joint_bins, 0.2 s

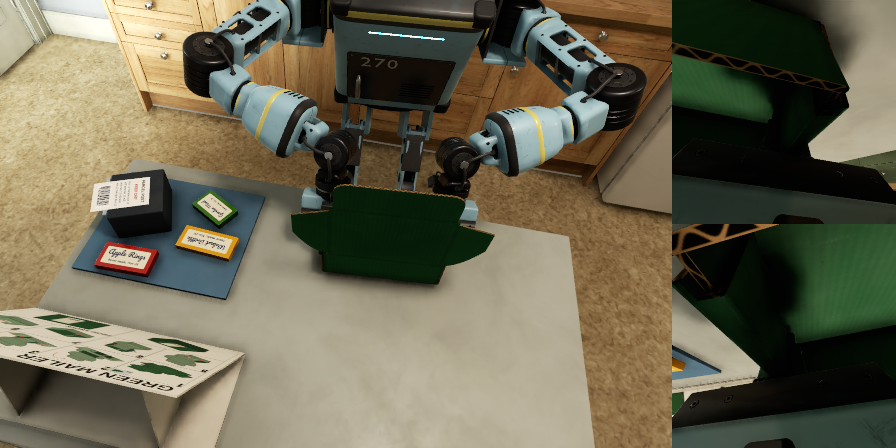R joints 120 29 -104 99 62 -70 77, 602 -120 925, 50 -1 -87, 0 100 -1, 9. L joints 124 28 -109 102 64 -67 82, 588 110 924, 50 0 -87, 0 100 0, 9. Torso joints 418. Base. Camera 1113 -69 1714, -59 -4 -81, -11 99 3

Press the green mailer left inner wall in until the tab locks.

128 129 128 128 128 128 128 2 128 127 128 128 128 128 128 0 128 128 105 135
